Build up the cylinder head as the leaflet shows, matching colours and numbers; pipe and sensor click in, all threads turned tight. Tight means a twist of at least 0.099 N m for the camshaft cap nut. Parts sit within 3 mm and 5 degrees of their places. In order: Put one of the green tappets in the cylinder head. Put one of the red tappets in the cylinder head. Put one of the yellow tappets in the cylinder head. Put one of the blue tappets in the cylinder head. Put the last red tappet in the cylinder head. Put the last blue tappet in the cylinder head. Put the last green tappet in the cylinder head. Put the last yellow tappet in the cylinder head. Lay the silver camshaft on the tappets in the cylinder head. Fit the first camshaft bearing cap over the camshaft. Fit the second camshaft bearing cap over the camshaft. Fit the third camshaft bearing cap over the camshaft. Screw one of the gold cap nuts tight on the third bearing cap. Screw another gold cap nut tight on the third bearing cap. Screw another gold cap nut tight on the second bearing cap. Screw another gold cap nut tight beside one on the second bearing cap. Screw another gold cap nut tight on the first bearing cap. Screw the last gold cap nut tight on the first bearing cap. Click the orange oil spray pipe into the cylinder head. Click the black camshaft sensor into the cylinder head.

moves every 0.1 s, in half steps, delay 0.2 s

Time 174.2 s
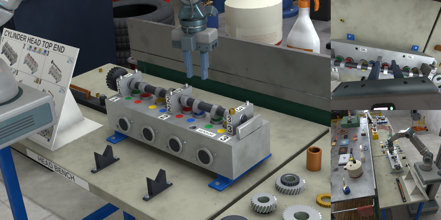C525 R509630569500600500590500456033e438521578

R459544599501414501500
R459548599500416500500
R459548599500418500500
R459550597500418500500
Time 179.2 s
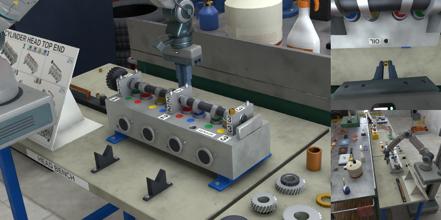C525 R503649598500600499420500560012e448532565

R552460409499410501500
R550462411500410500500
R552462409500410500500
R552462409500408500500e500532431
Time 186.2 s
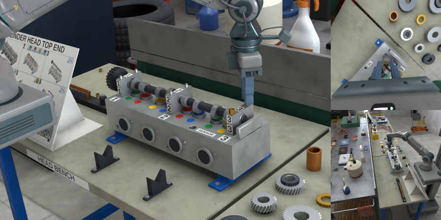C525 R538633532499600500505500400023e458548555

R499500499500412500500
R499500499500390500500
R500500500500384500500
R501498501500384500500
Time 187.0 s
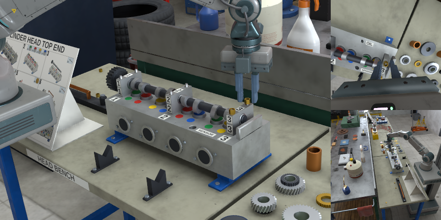C525 R538633532499600499593500464023e456547548

R500500500500384500500
R500500500500386500500
R500500500500386500500
R500500500500384500500e497508470
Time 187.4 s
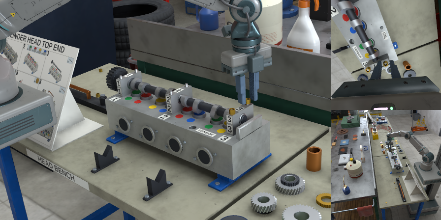C525 R538634532500600499584501555023e455547543

R499500501500384500500
R499500499500384500500
R500500500500384500500
R501500501500384500500
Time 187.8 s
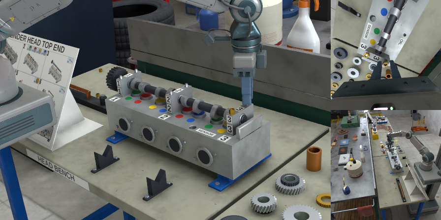C525 R538634532500600500516500599023e454549537

R500500500500384500500
R499500499500384500500
R499500499500384500500e498514477
R500500500500384500500
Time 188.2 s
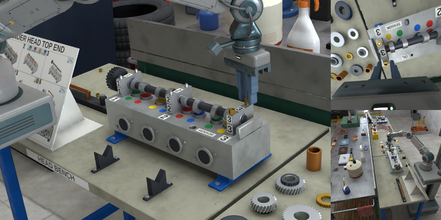C525 R538634532500600500437500578023e454550533

R500500500500386500500
R500500503500386500500
R500500500500384500500e498516480
R499500499500384500500
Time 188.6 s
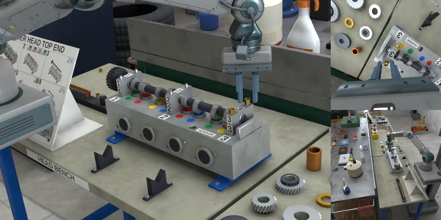C525 R538634532500600500400499506023e453553529

R500500500500384500500
R499500501500384500500
R499500501500384500500
R500500500500384500500e498518483
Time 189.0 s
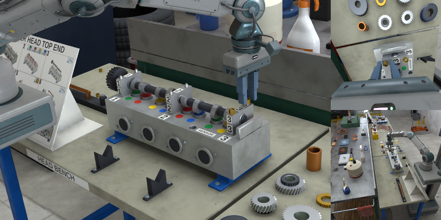C525 R538634532499600500429499429023e453556526

R500500500500392500500
R500500500500432500500
R500500500500474500500
hold
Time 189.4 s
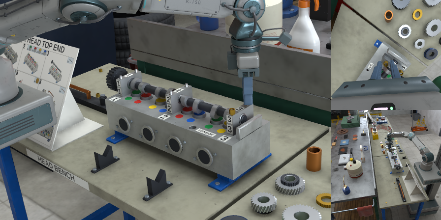C525 R538634532499600500500500400023e453559523

R500500500500500500500
R500500500500500500486
hold
hold
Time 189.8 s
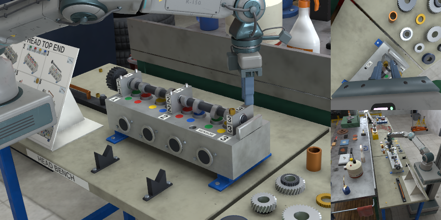C525 R538634532499600500505500400022e453560523

R500500500500500500495
hold
R500500500500500500504
R500500500500508500500
R500500500500546500500
R499500501500588500500
R499500501499612499500
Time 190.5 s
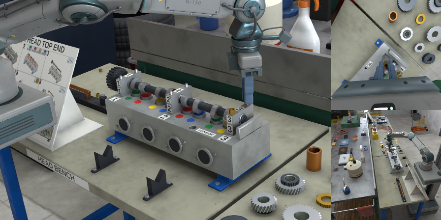C525 R538634532499600500503500400012e453560523

R499500501499616499500e500484511
R499500501500616500500
R499500501500616500500
R499500501500616500500
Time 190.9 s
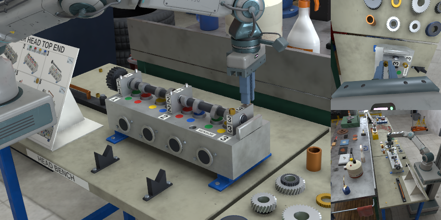C525 R538634532499600499436499423012e453556525

R499500501500616500500e501488513
R499500501500616500500
R499500501500614500500
R499500501500614500500
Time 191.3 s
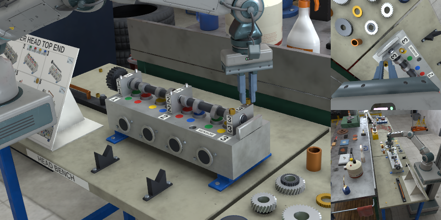C525 R538634532499600500401499486012e453554528

R499500501500616500500
R499500501499616501500e504494518
R499500501499616501500
R500500503500616500500
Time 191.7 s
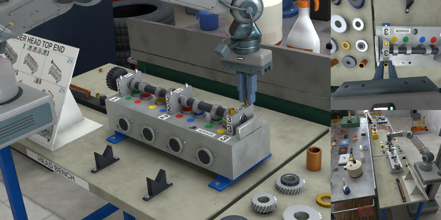C525 R538634532499600500430500571012e454551532

R501500501500616500500
R501500501500616500500
R500500500499616499500
R500500500499616499500e501492518
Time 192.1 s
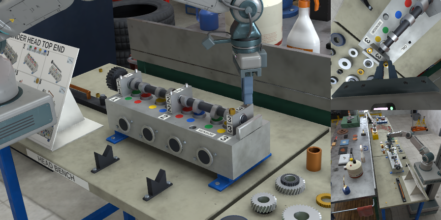C525 R538634532499600500506500600012e455549537

R500500500500616500500
R500500500500616500500
R500500500500616500500
R500500500500616500500
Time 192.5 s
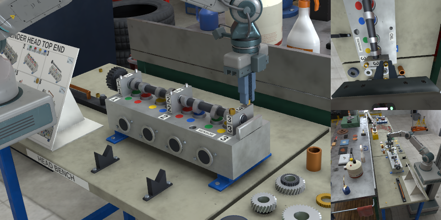C525 R538634532499600500578501562012e455548541

R500500500500614500500
R499500501500614500500e502496520
R499500501499616501500
R499500501499616501500
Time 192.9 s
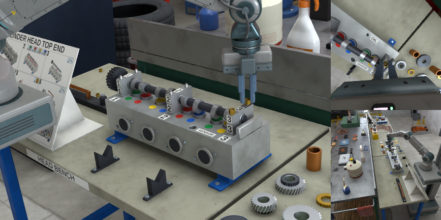C525 R538634532499600500599501484012e456547546

R499500501500616500500
R499500501500616500500e502498520
R499500501500608500500
R499500501500570500500
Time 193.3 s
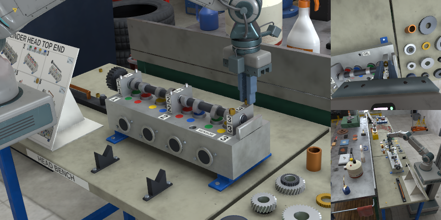C525 R538634532500600500554500416012e457547551

hold
hold
hold
R499500501500500500511
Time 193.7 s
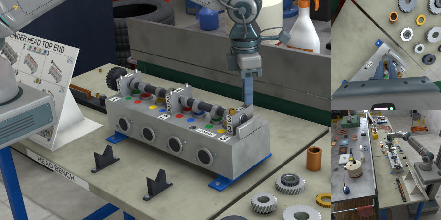C525 R538634532500600500505500400012e457547554

hold
hold
hold
R499500499500474500500
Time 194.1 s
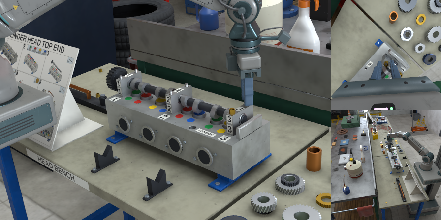C525 R538634532500600500504500400023e457547554

R499500499500430500500
R500498500500396500500
R500498500500386500500
R500500500500384500500e495502472
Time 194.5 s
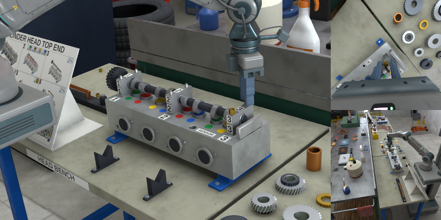C525 R538634532500600500526500404023e457547552

R500500500500384500500
R500500500500384500500
R500500500500384500500
R499500501500384500500
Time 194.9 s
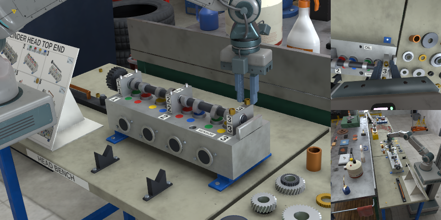C525 R538634532500600500589500455023e456547547

R499500499500384500500
R500500500500384500500e496506473
R500500500500384500500
R500500500500386500500
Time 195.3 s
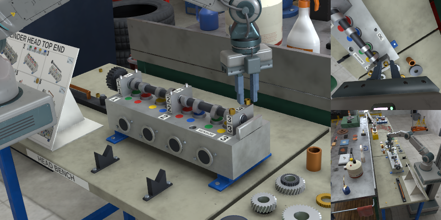C525 R538634532499600500593501536023e455547543

R499500501500386500500
R500500500500384500500
R500500500500384500500e498510474
R500500500500384500500
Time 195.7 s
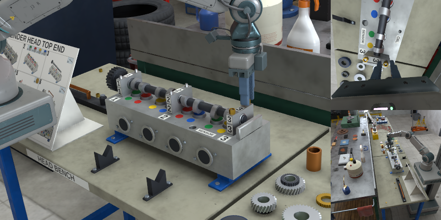C525 R538634532499600500536500593023e454549538

R500500500500384500500
R500500500500384500500
R500500500500384500500
R500500500500384500500e496514476
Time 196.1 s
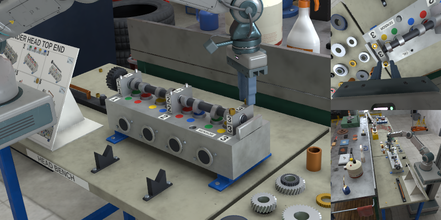C525 R538634532499600500455500589023e454550533

R500500500499384499500
R499500499500386500500
R500498500500384500500
R500500500500384500500
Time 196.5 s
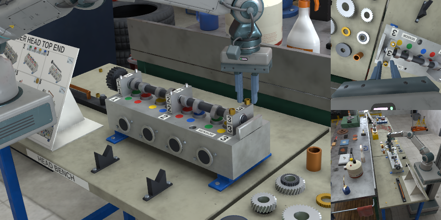C525 R538634532500600500403500526023e453553529

R500500500500384500500
R500500500500384500500e498518480
R500500500500384500500
R499502501500386500500
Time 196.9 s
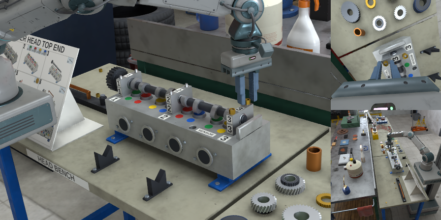C525 R538634532499600500416499446023e453555526

R500500500500386500500
R499500501500408500500
R500500500500452500500
R500500500
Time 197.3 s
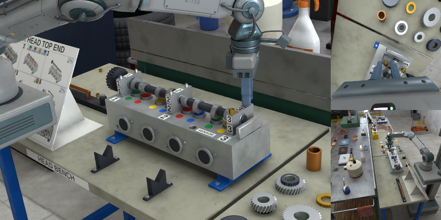C525 R538634532499600500484500401023e452558523

hold
hold
R500500500500502500486
hold
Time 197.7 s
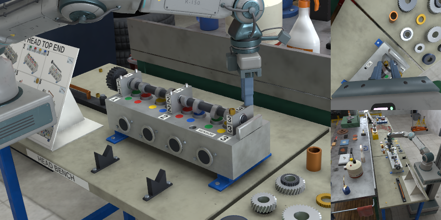C525 R538634532499600500505500400023e452559522

R500500500500500500496
hold
R500500500500524500495
R500500500500570500504e500498503
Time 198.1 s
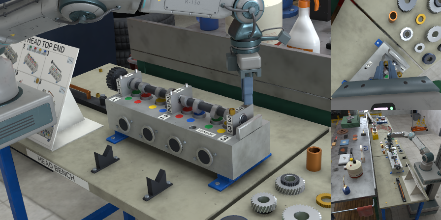C525 R538634532499600500504500400012e452559522

R500500500500602500500
R500498500500614500500
R500498500500616500500
R500498500500616500500
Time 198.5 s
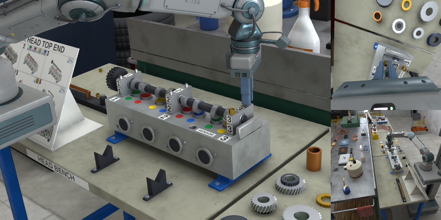C525 R538634532499600500454500411012e452558523

R500498500500616500500
R500498500499616499500e501486513
R500498500499616499500
R500498500500616500500
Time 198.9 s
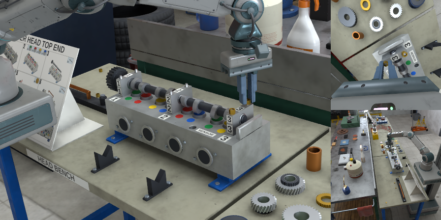C525 R538634532500600500403500475012e453555527

R500498500500616500500
R500498500500616500500
R499498501500616500500
R499498501500616500500e502490517
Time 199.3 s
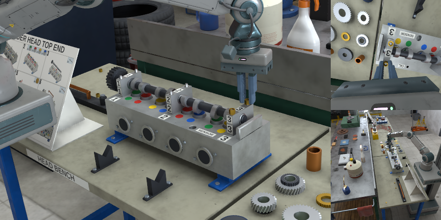C525 R538634532500600500417500555012e453552530

R499498501500616500500
R499498501500616500500
R499498501500616500500
R499498501500614500500
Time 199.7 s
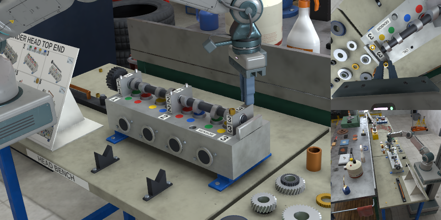C525 R538634532500600499486500599012e454550534

R499498501500614500500
R499498501500616500500e502496517
R499498501500616500500
R499498501500616500500
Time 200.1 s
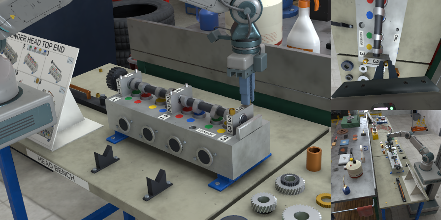C525 R538634532499600499563501577012e455548540

R499498501500616500500
R499498501500616500500
R499496501500616500500
R499496501500616500500
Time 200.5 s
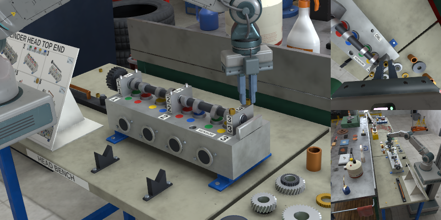C525 R538634532499600500600501504012e456547544

R499496501500616500500e502498517
R500496503500616500500
R500496503500616500500
R500496503500614500500
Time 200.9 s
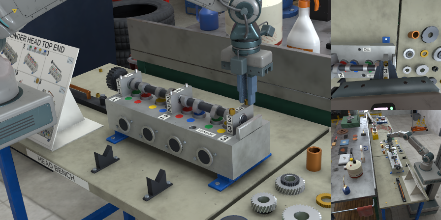C525 R538634532499600500577500436012e457547549

R500496503500590500500
R500496503500546500500
hold
hold
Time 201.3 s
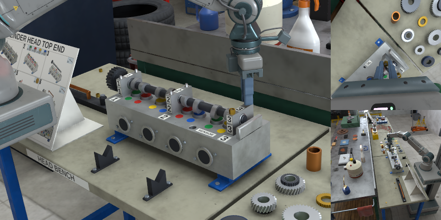C525 R538634532499600500507500400012e457547553

R500496500500500500511
hold
hold
hold
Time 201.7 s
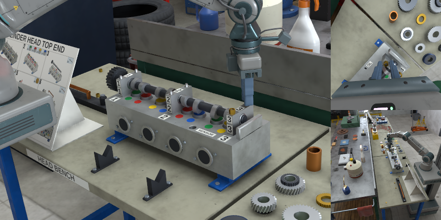C525 R538634532500600500504500400023e458547554

R500502500500492500500
R499502499500452500500
R499500499500410500500
R499498499500390500500e495496472
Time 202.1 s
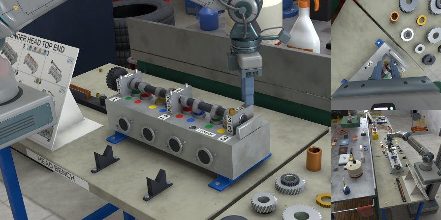C525 R538634532500600500510500400023e458547554

R500498500500386500500
R500500500500384500500
R500500500500384500500
R500500503500384500500
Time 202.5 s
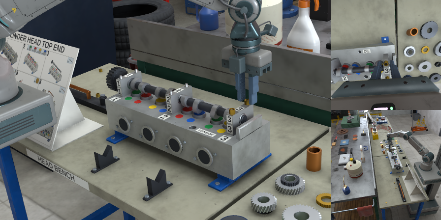C525 R538634532499600500577500437023e457547549

R499500501500384500500
R500500500500384500500e497506470
R500500500500384500500
R499500499500384500500
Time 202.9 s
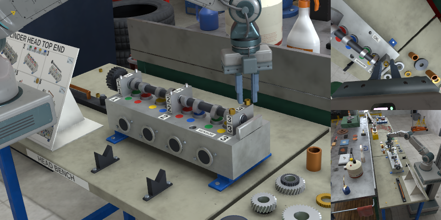C525 R538634532499600499599501515023e456547545

R500500500501384501500
R500500500501384501500
R499500499500384500500
R499500501499384499500
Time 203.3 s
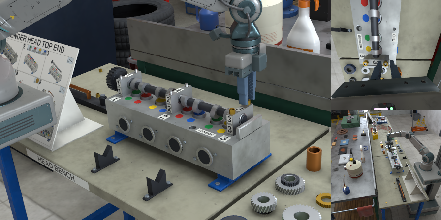C525 R538634532499600500554501584023e455548539

R500498500500386500500e496510476
R501500501500384500500
R500500497500384500500
R499500501500384500500
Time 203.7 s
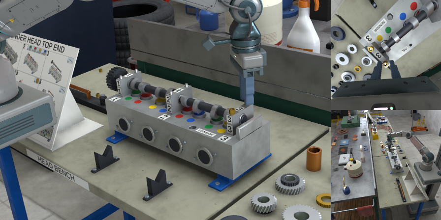C525 R538634532500600499484500599023e454549535

R500500500500386500500
R500500500500384500500e498514477
R500500500500384500500
R499500501500384500500
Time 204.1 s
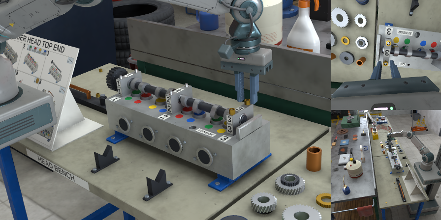C525 R538634532500600500411500546023e453552531

R500500500500384500500
R500500500500384500500e498516480
R500500500500384500500
R500500500500384500500
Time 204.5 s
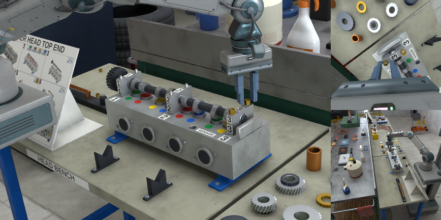C525 R538634532499600500407499464023e453554527

R499500501500384500500
R500500500500386500500
R500500500500392500500e499520484
R500500500500430500500
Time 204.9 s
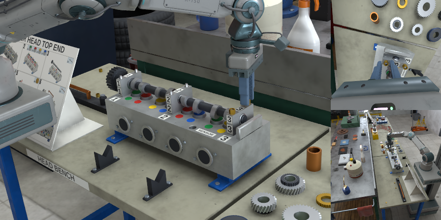C525 R538634532499600500464500407023e453557524

hold
hold
hold
R500500500500500500486
